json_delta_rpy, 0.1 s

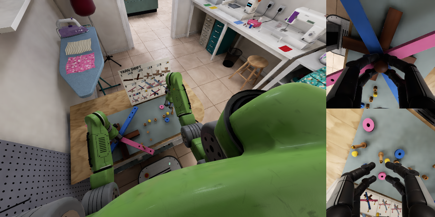R 472 -267 128, 0 0 -100, -50 87 0, 21, tips 18 -19 146, 18 19 147, -18 19 146, -18 -18 146. L 407 160 104, 0 -1 -100, 95 32 0, 8, tips 18 13 147, 18 -11 146, -18 -9 146, -18 10 146. Base. Camera 94 -28 811, 47 -21 -86, -42 -91 0

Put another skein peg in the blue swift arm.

{"right": {"position": {"x": -0.6, "y": -0.2, "z": -8.1}}, "left": {"grip": 0.00, "index": {"index_x": 0.0, "index_y": 0.0, "index_z": 1.0}}}
